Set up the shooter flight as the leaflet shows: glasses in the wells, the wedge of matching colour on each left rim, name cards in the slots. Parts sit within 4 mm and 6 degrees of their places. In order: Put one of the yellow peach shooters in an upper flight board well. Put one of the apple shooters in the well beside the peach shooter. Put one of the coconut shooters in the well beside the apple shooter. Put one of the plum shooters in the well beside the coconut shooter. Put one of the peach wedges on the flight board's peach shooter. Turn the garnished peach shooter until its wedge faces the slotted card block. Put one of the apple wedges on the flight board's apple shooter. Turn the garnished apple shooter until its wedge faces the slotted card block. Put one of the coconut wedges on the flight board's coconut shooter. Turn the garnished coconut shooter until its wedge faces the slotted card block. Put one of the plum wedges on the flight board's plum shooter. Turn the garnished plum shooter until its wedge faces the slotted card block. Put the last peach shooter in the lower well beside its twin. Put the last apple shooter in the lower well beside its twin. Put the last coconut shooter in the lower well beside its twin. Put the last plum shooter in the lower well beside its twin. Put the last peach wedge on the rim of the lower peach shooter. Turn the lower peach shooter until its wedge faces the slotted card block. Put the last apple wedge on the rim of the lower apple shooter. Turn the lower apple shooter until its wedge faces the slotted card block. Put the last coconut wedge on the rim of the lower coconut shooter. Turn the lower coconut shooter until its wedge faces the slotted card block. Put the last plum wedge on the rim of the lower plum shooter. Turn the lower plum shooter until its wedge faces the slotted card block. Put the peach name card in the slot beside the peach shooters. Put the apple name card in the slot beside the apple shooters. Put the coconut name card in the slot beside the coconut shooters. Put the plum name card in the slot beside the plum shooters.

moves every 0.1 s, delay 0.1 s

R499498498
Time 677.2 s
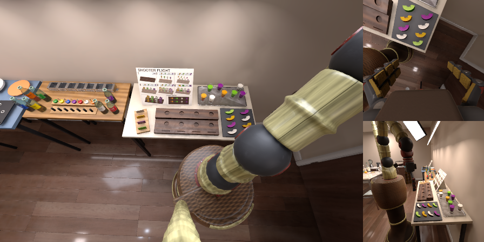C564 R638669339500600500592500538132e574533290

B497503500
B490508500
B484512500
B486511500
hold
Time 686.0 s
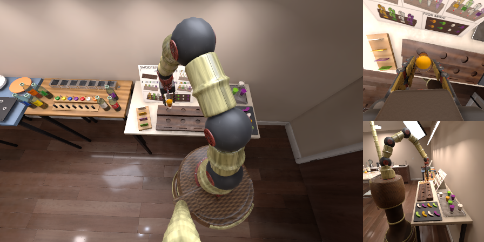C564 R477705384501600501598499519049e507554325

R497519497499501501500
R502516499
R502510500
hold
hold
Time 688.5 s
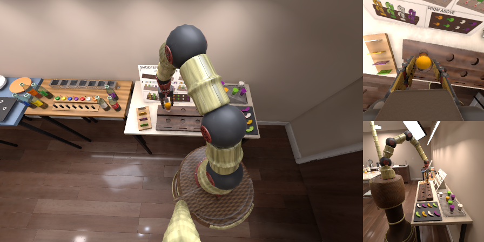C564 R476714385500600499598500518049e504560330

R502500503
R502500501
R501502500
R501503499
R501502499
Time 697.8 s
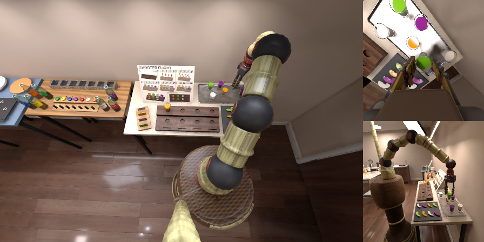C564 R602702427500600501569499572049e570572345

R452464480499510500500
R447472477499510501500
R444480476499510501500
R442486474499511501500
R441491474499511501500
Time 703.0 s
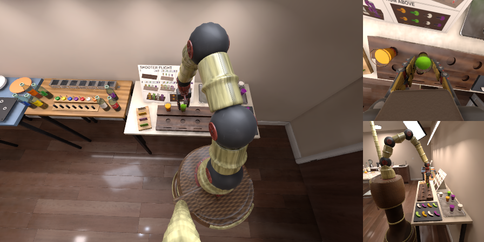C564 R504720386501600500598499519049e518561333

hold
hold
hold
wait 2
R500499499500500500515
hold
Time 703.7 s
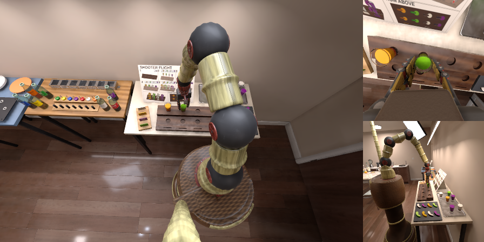C564 R504719386500600500598500519049e519560333

hold
hold
hold
R501498499
hold
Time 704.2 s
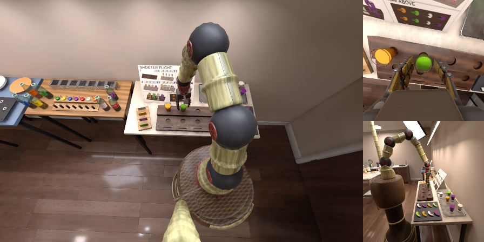C564 R504720386500600500598500519064e519561333

hold
R502485500
R504472501
R517468508500502500500
R533473515500503500500
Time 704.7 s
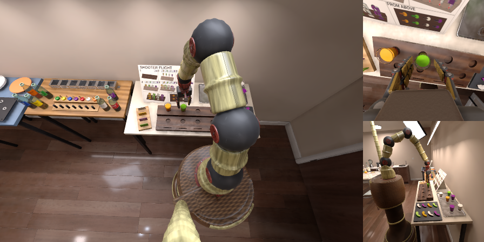C564 R507711387501600500598499518064e522555329

R547482524500504501500
R556490530500506500500
R561497532500507500500
R561500532500506500500
R560503530500506499500
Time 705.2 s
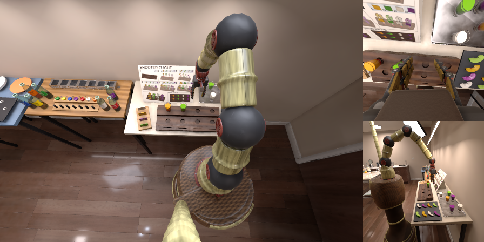C564 R536706403499600500600502508064e538557334

R559506529501506499500
R556510528501506499500
R550513525501505499500
R534517518
R518518510501501498500
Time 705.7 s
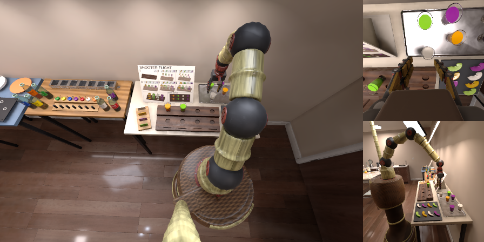C564 R563713417498600500600502499064e552568344

R505514502501501498500
R500508499
R499503498
hold
hold
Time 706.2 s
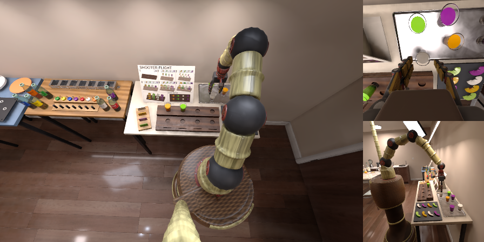C564 R565718418500600500600500498064e553572346

hold
hold
R498498499
R497498498
hold
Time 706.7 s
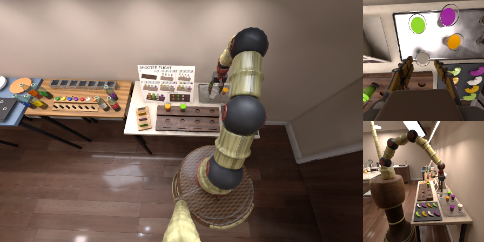C564 R564718418500600500600500498064e553572346

hold
hold
R499505499
R498512500
R498516499
R499516499
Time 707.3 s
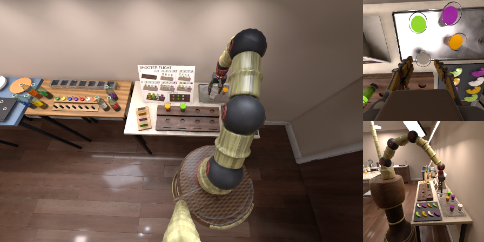C564 R564722419500600500600500498064e553575349

R499513498
R499507498500500500481
R499503498
R500501498
hold
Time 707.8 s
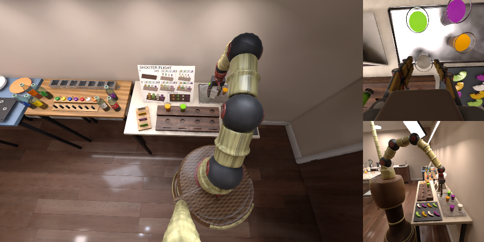C564 R564728418500600500600500498064e553578350

hold
R499498499
hold
hold
hold
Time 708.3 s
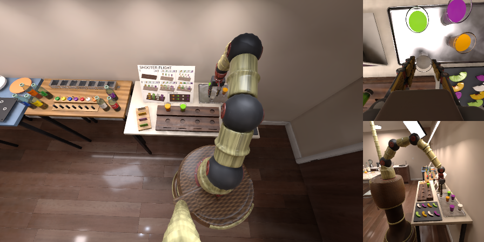C564 R564728418500600500600500498049e553579350

R499498499500500500494
hold
hold
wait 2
R499487498
R497475495
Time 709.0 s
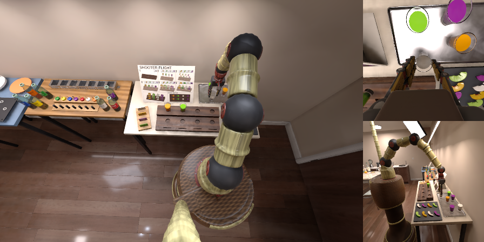C564 R564728418500600499600500498048e553577350

R487467485501500500500
R475467471
R465467461
R459470456
R456475454
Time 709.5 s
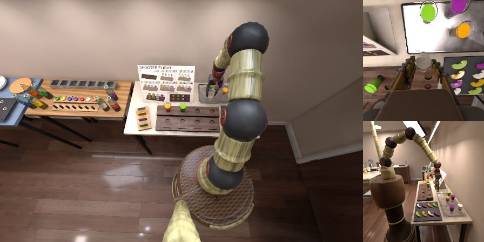C564 R552711405500600502600500498048e544559335

R457480455
R463488460
R471498468
R484510482
R494520493
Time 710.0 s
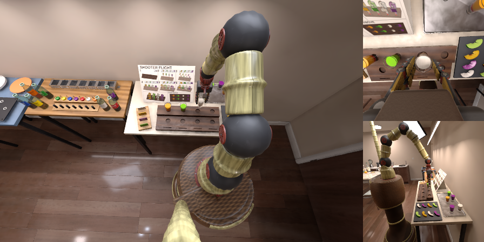C564 R533706386500600501600500498048e536551326

R500519499
R501511500
R501503499
R500499497
hold
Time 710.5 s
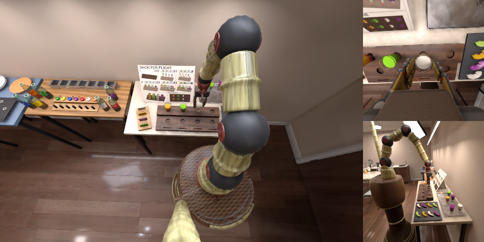C564 R532713385500600500600500498048e535555329

hold
hold
hold
hold
hold
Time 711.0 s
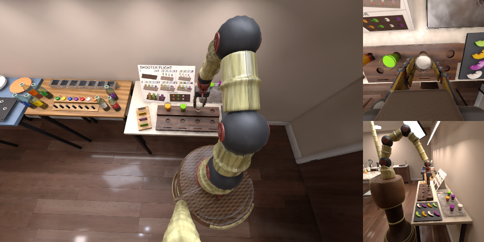C564 R532713385500600500600500498048e535555329

hold
hold
R500500498
R500502497
R499503497
R499502498
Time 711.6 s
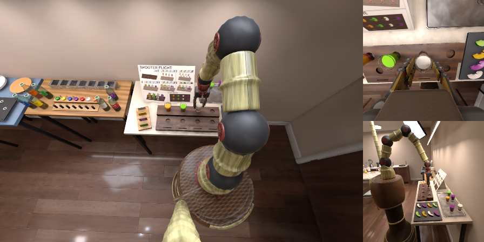C564 R532715384500600500600500498048e535555330

R500502499
R500502499
R500503499
R500503499
R500503499
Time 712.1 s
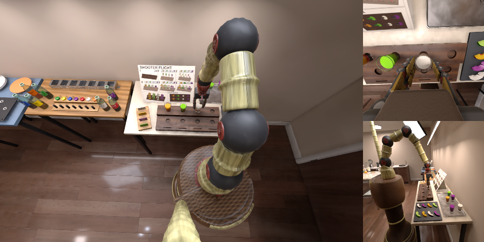C564 R532717384500600500600500498048e535557331

R500503499
R500503498
R500502498
R500501499
R500501499
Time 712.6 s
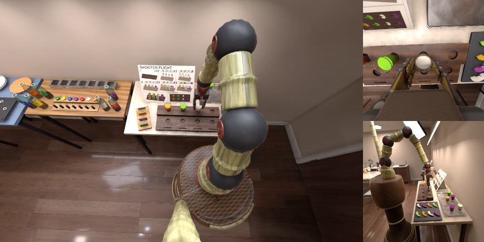C564 R532719384500600500600500498048e535559332

R500498499
hold
hold
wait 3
R500498499500500500515
hold
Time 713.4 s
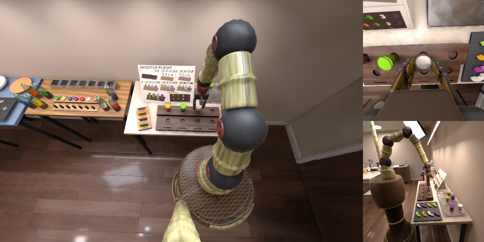C564 R532719384500600500600500498048e535559332

hold
hold
hold
R500499498
hold
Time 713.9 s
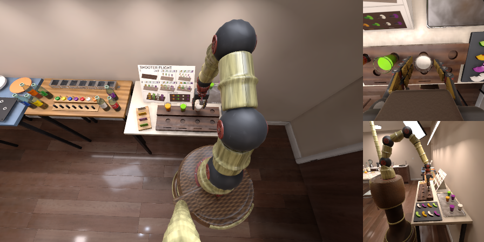C564 R532719384500600500600500498064e535559332

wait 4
R501499499
hold
hold
hold
R500485498
R502473500
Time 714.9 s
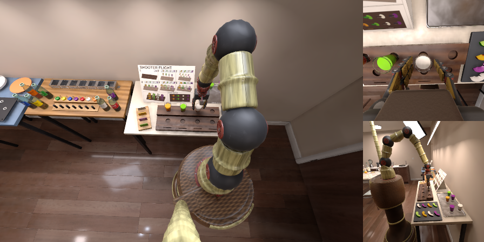C564 R532719384500600500600500498064e535557331

R513471505
R527477511
R542483519
R553488525
R558492526
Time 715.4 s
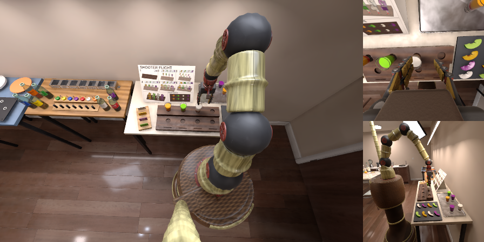C564 R546707391499600500600501498064e545553330

R559495526
R559497526
R558498526
R557499526
R557501526
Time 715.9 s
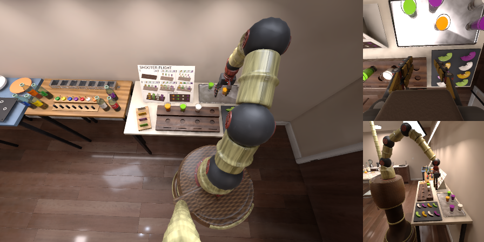C564 R578706406498600500600502498064e561561336

R557503526
R557504526
R557505525
R556506525
R552508524
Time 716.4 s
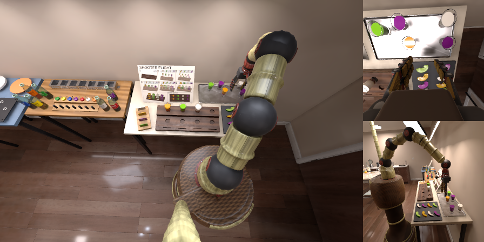C564 R609708420498600499600502498064e577577344

R545511520
R529514513
R514514506
R503511501
R499507499
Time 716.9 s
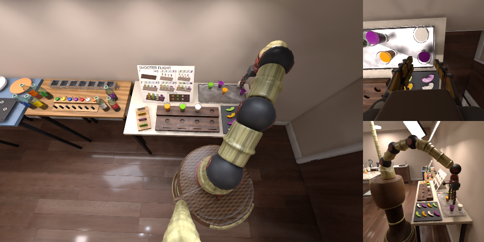C564 R626716428499600499600501498064e584590349

R499503499
R500500499500500499500
hold
hold
hold
